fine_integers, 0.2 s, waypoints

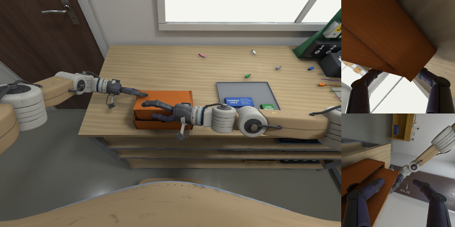R 361 68 969, 27 93 -24, -7 27 96, 64, tips 0 -40 146, 0 41 147. L 494 117 899, 0 -96 -28, 68 20 -70, 63, tips 0 42 146, 0 -38 147. Base. Head 0 58. Camera 87 0 1401, 52 0 -85, 0 -100 0
36104,6833,96903,1595,22833,17560,6421,0,-3954,14590,0,4127,14657,49443,11664,89914,8154,20566,-15457,6295,0,4182,14584,0,-3773,14651,0,0,0,8,10187

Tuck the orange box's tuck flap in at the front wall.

35833,6664,96067,1582,22773,17524,6771,0,-4320,14654,0,4101,14699,49184,11614,89469,8679,20285,-14923,6362,0,4195,14583,0,-3868,14651,6,-6,-3,10,10186
